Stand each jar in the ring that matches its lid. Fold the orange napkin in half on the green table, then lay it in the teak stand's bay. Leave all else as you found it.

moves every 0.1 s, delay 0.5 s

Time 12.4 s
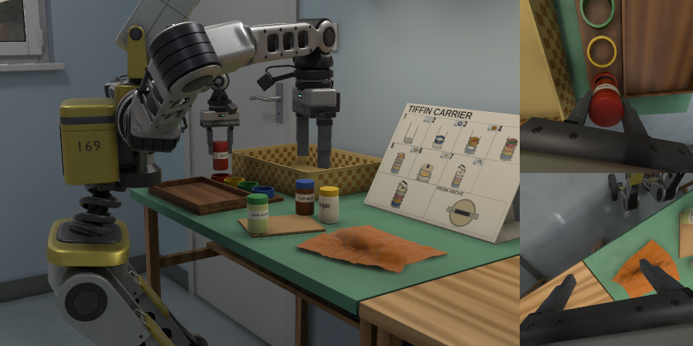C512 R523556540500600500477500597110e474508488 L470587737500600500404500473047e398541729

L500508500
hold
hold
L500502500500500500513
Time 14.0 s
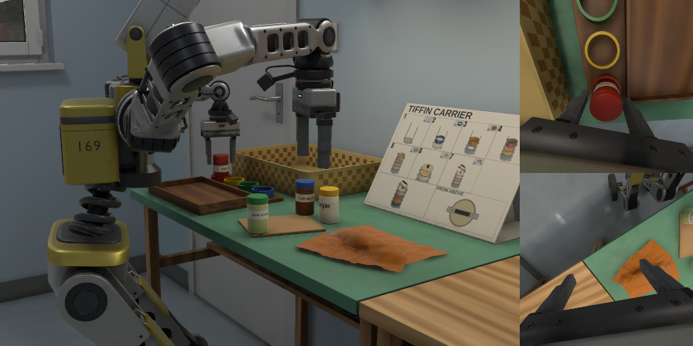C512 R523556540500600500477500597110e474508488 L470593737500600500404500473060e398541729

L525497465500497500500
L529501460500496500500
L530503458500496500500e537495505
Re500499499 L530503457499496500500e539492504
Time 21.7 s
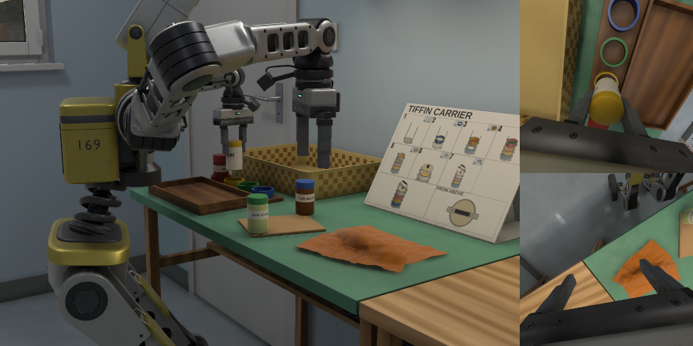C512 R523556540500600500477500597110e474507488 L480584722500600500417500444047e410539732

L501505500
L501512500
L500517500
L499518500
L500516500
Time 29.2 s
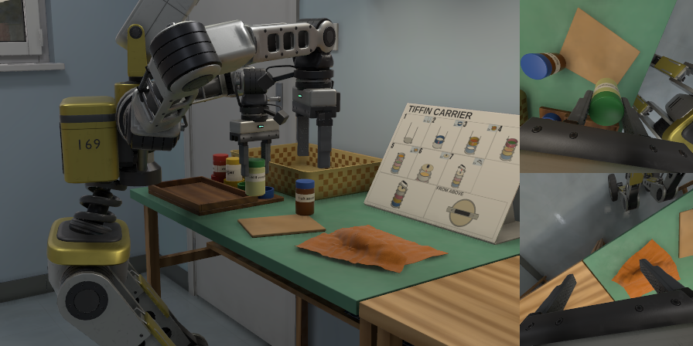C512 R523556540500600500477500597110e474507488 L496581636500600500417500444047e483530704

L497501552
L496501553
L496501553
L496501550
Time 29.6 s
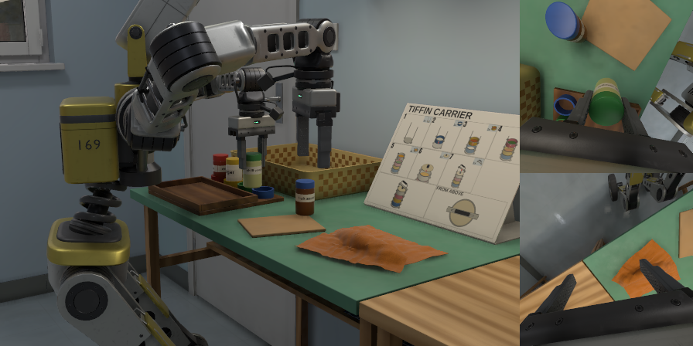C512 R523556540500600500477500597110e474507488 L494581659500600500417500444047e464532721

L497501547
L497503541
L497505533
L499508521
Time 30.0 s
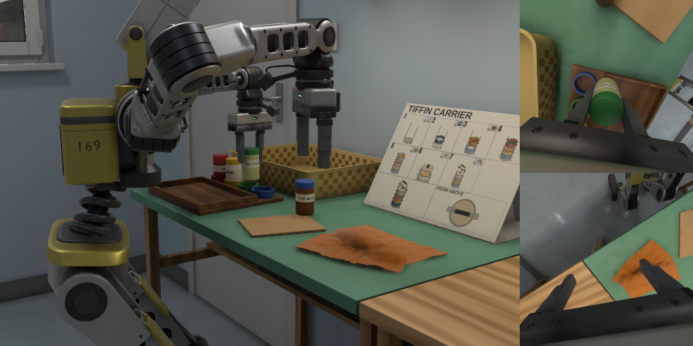C512 R523556540500600500477500597110e474508488 L493582682500600500417500444047e443536731

L500509510
L500506504
hold
hold
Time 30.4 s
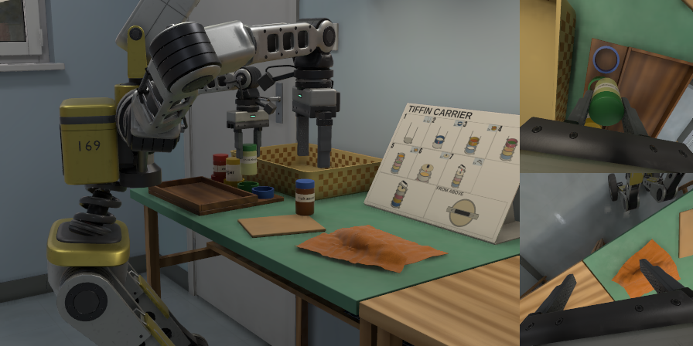C512 R523556540500600500477500597110e474508488 L491583702500600500417500444047e428538733

hold
hold
L500506500
L500513500
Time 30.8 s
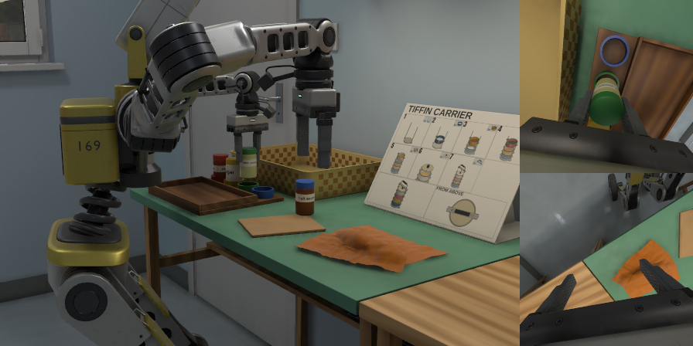C512 R523556540500600500477500597110e474508488 L491586707500600500417500444047e425539733

L500517500
L500518500
L499516500
L499514500
L500508500
hold
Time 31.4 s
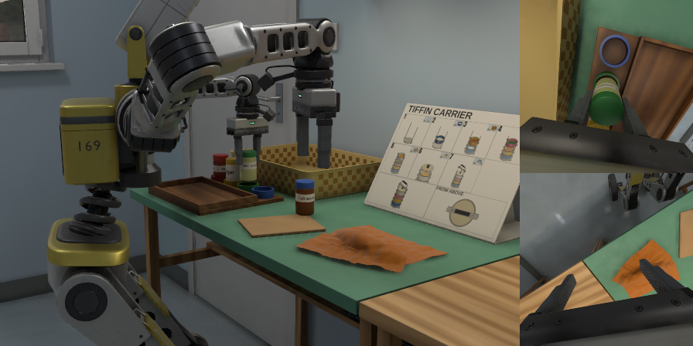C512 R523556540500600500477500597110e474508488 L491589706500600500417500444047e424540733

hold
L500503500500500500514
hold
hold
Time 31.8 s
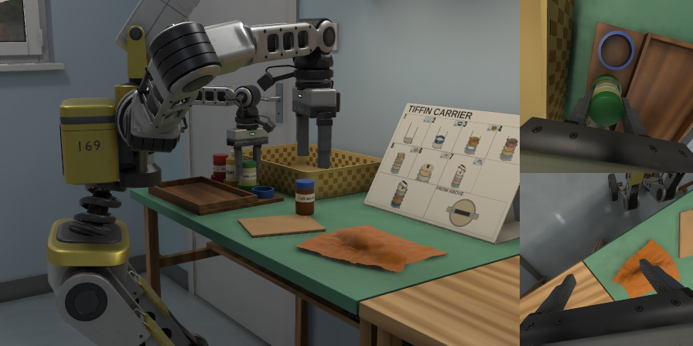C512 R523556540500600500477500597110e474508488 L491597706500600500417500444047e424541733

hold
L500498500
L501493500
L501486500e500495500
L500477500e500493499
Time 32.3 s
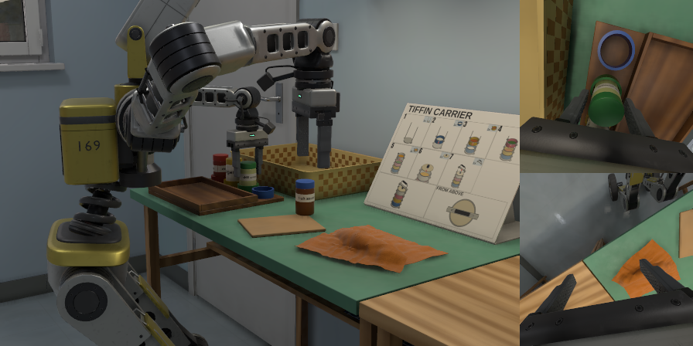C512 R523556540500600500477500597110e474508488 L491597706500600500417500444061e424541733

L500470499500500500513e501494499
L502467496e507493499
L506468491
L513479480
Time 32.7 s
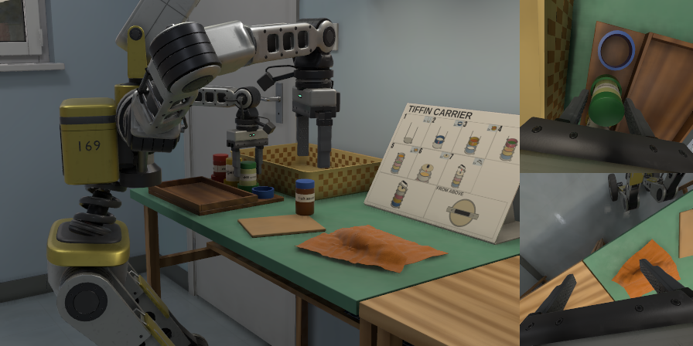C512 R523556540500600500477500597110e474508488 L491596706500600500417500444061e424541733

L520493469
L525501461
L527503457
L528504456
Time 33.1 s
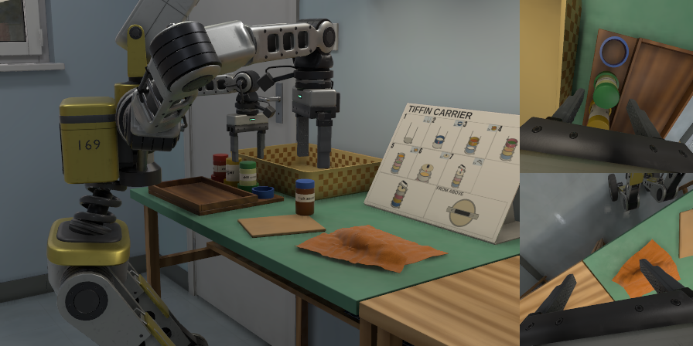C512 R523556540500600500477500597110e474507488 L491584706500600500417500444074e425538733

L528505455e548496481
L528505455e545493478
L529504455e544495474
L528504456
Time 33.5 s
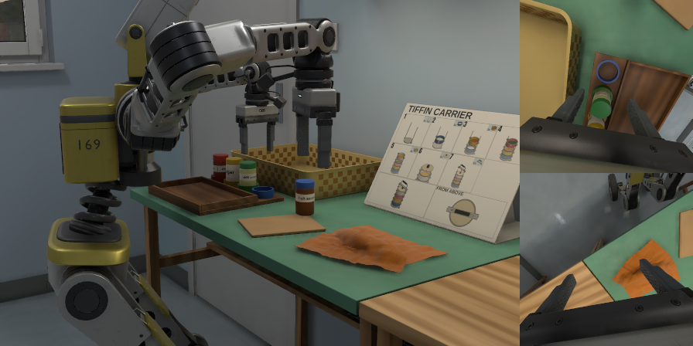C512 R523556540500600500477500597110e474507488 L499579693500600500417500444074e440536732

L526504459
L522503465
L518503471
L514502479
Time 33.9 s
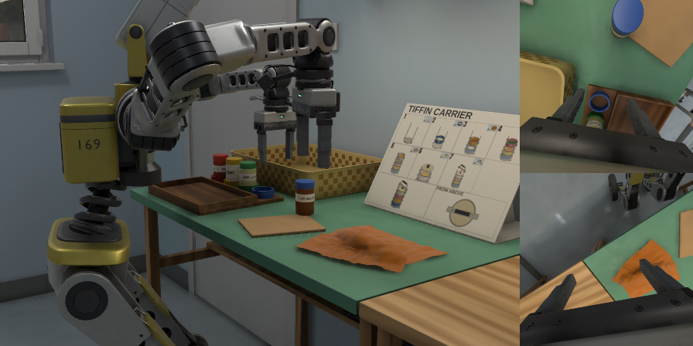C512 R523556540500600500477500597110e474507488 L512581673499600500417500444074e461533724

L510501486
L505501493
hold
L500500500
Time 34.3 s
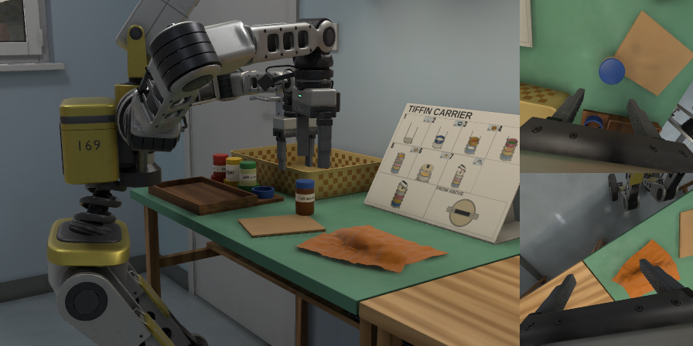C512 R523556540500600500477500597110e474507488 L523582655499600500417500444074e478533711

hold
L500501500
L500507500
L499515500
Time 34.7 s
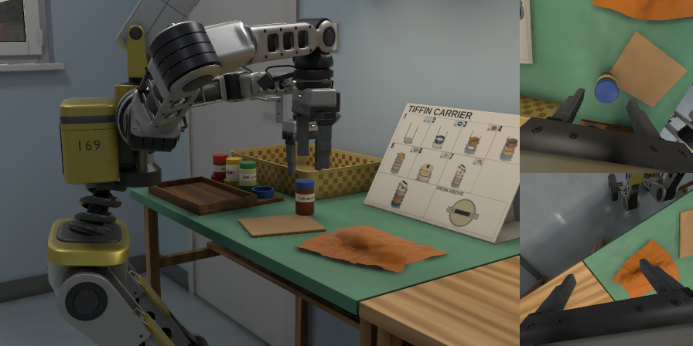C512 R523556540500600500477500597110e474507488 L528583648500600500417500444074e483533704

L500524501
L500529500
L500526500
L500518500500500500460
L500509500500500499460
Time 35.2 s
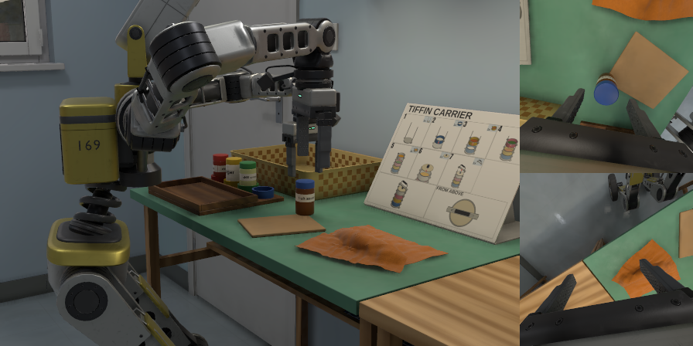C512 R523556540500600500477500597110e474507488 L528585648500600500417500444074e483534705

L500504500500500500460
L500501500
L500500500500500500460
L500500500500500500490
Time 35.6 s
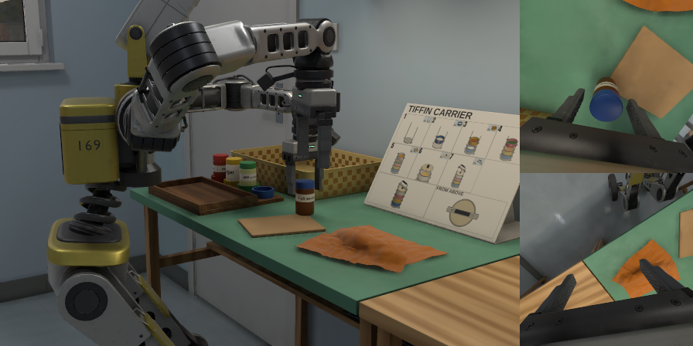C512 R523556540500600500477500597110e474508488 L528596648500600500417500444074e483539705

L500500500500500500490
L500500500500500500490
hold
hold
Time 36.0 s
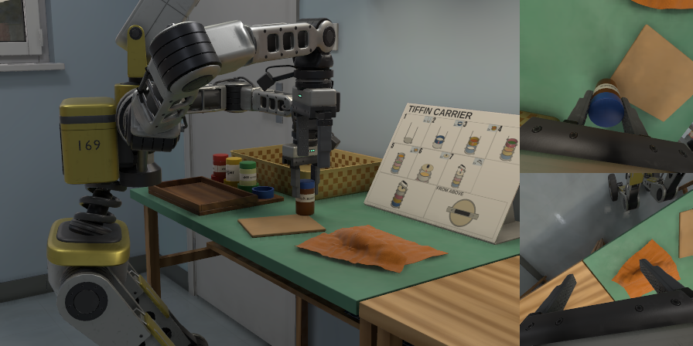C512 R523556540500600500477500597110e474507488 L528598648500600500417500444047e483541705

L500493500
L500485500
L499476501
L498470503
L493469511
L486473522
L480484533
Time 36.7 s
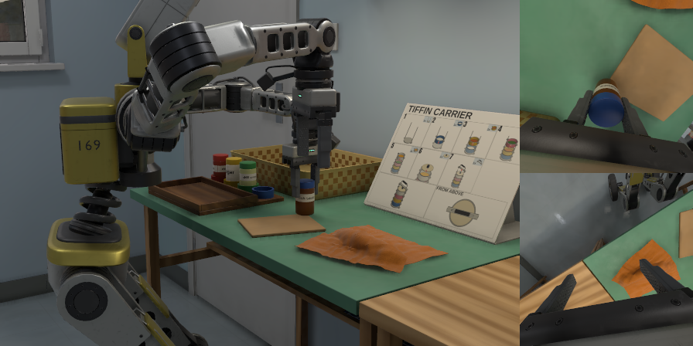C512 R523556540500600500477500597110e474508488 L528597648500600500417500444047e483540705

L475494541
L472500544e460499532
L472502545
L473502544
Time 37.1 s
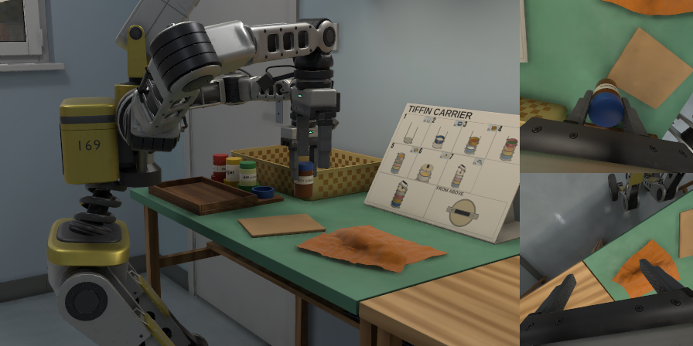C512 R524556540500600500477500597110e474507488 L526585651500600500417500444047e481535707

L475503541
L479504535
L483505528
L489508518
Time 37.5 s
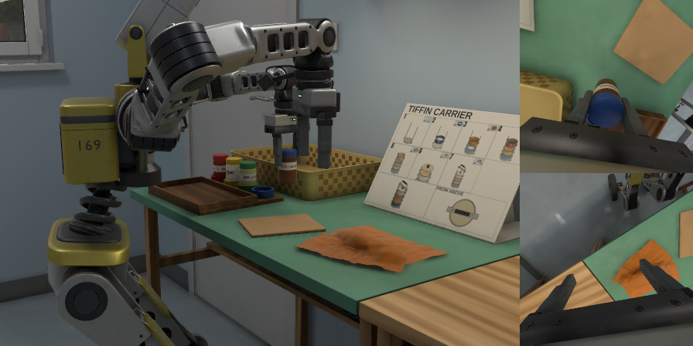C512 R523556540500600500477500597110e474507488 L516581668500600500417500444047e467534720

L494510509
L498507503
hold
hold
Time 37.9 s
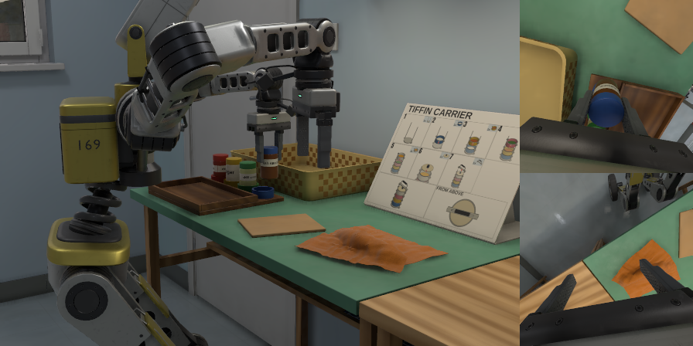C512 R523556540500600500477500597110e474507488 L505583686500600500417500444047e448536730

L500499500
L500500500
L500506500
L500513500
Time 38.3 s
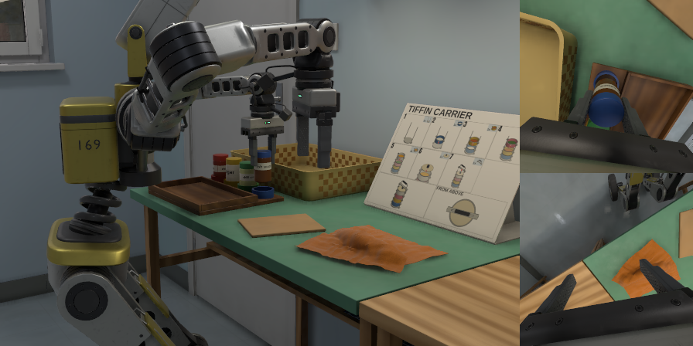C512 R523556540500600500477500597110e474507488 L501586691500600500417500444047e442538731

L500517500
L500519500
L500518500
L500514500
L500507500
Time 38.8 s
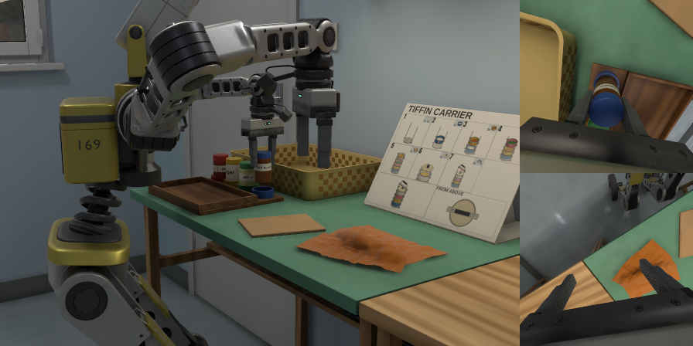C512 R523556540500600500477500597110e474507488 L501588691500600500417500444047e442538731

hold
hold
hold
R501500499500501500500
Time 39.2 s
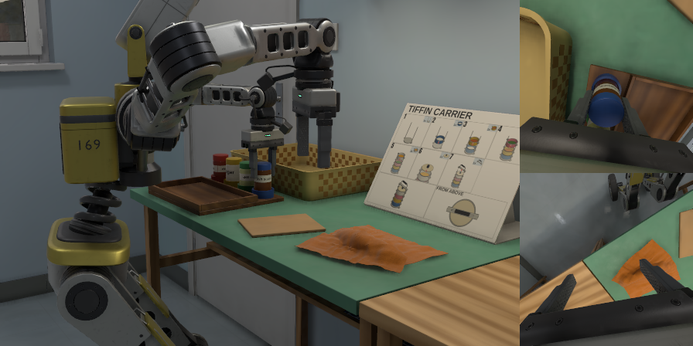C512 R523556540500600500477500597110e474507488 L501596691500600500417500444047e442541731

R503500496501503499500
R506500491503507499500
R509501486504511499500e494510493
R512503482505514498500e493515491
R513505480506516498500e493521489
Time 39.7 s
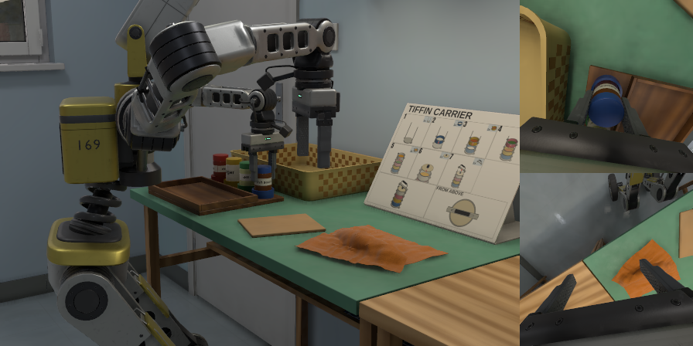C512 R523556540500600500477500597110e474507488 L502597691500600500417500444047e442541731

R514509477508518499500e494526489
R516513476509520500500e496530490
R517518477509521501500e499536491
R518524480509521503500e503537494
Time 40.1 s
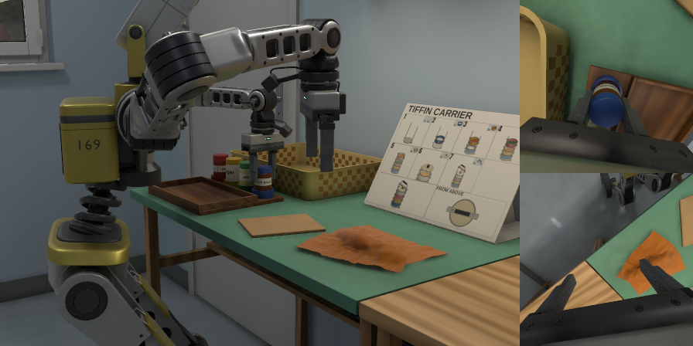C512 R527556535502600504490496599110e472511486 L502597691500600500417500444047e442541731

R519529485510521504500e507538496
R521533492509520505500e513541501
R523535501508517507500e520541506
R523538509507515509500e526538512
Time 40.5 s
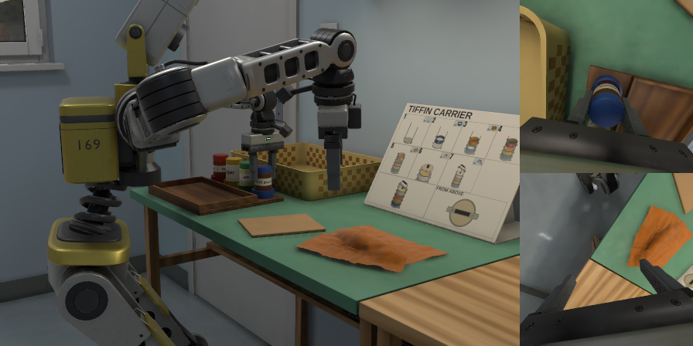C512 R533561525506598516518483597110e469522481 L502597691500600500417500444047e442541731

R525535518504513509500e528533516
R525533526502511509500e533527521
R526529533500509508500e535522525
R525524536497507507500e536515528
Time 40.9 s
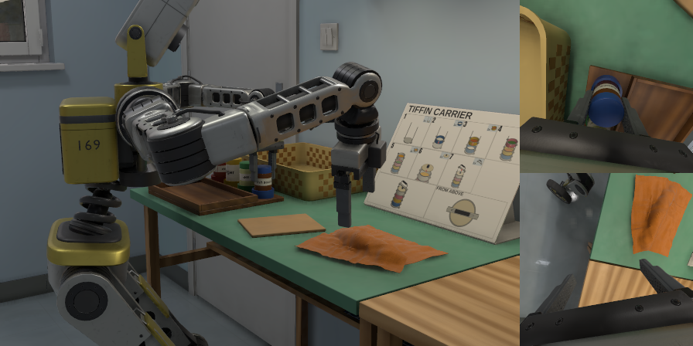C512 R542574519506596529549472583110e473540480 L502597691500600500417500444047e442541731

R524517538494505505500e536508530
R523511538492504504500e534502531
R521506535491503502500e532497531
R520501532490503500500e528491529
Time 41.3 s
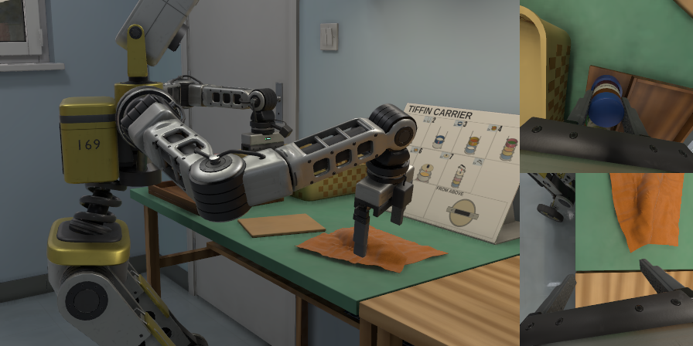C512 R553589528498594534567476570110e486555487 L502597691500600500417500444047e442541731

R518497528490503499500e524488527
R516495524490502498500e520490526
R514494520491502497500e517489523
R512493515492502497500e512489518
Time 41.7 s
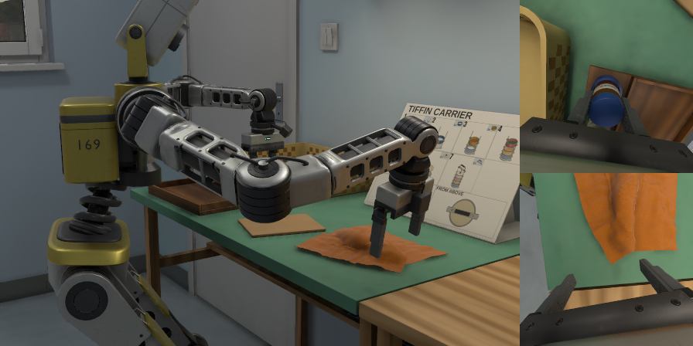C512 R563596545492596526574488566110e502559500 L502597691500600500417500444047e442541731

R509493511494501497500e509491514
R506495507496501498500e505495509
R503498504e502497504
hold
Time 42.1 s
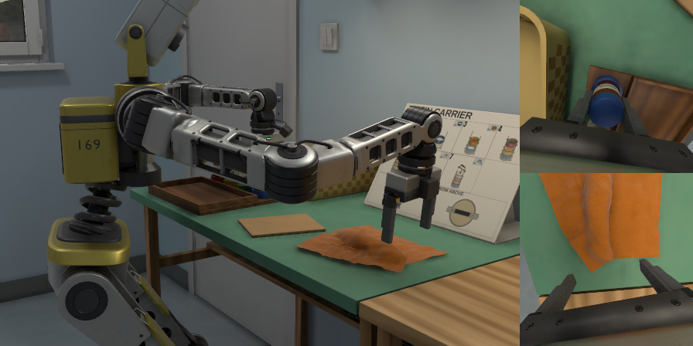C512 R571595557494599510576497565110e513555513 L502597691500600500417500444047e442541731

R500500500
hold
hold
L500503500500500500513
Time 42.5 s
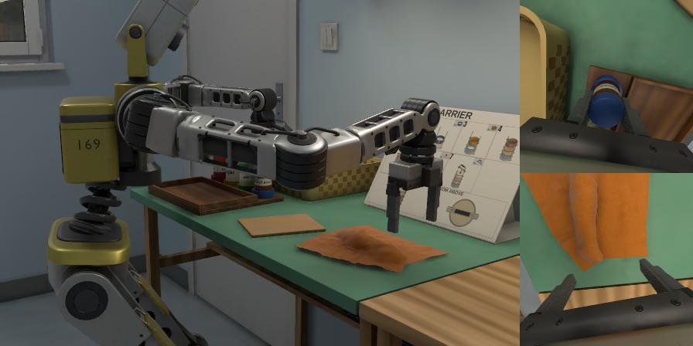C512 R575593561498600502577500563110e517551520 L502597691500600500417500444047e442541731

hold
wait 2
L499498500
L500492500
L500485500
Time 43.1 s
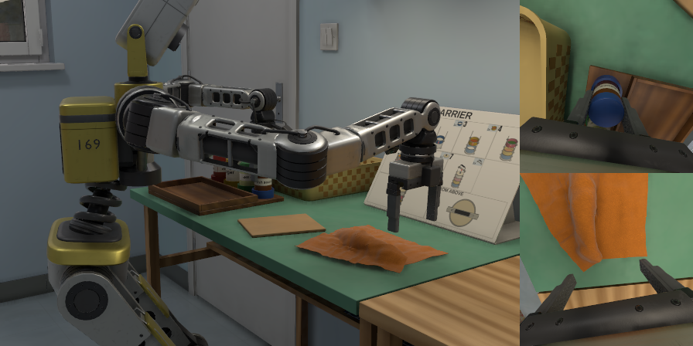C512 R575593561498600503577500563110e517551520 L502597691500600500417500444052e442541731

L500477500
L500470499
L501466498
L504468493500499500500e509487497
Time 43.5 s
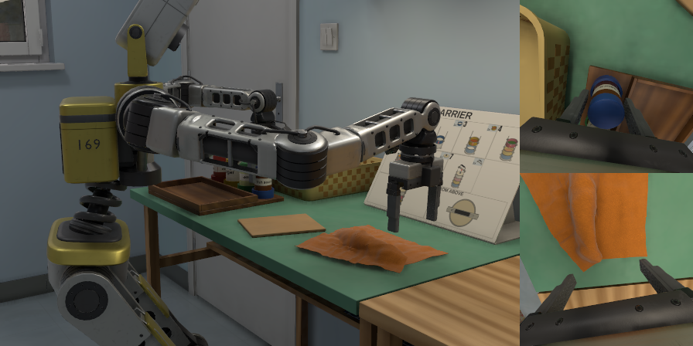C512 R575593561498600503577500563110e517551520 L501598691500600500417500444060e442541731

L508478483e518488494
L512489473500498500500e526492491
L517499464499497500500
L520504458499497500500
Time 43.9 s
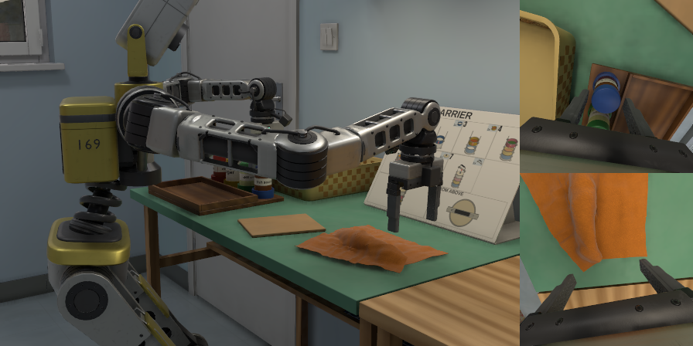C512 R575593561498600503577500563110e517551520 L501588691500600500417500444060e442538731

L520506455500497499500
L520507454500496499500
L521507454499496499500
L521506454499497500500
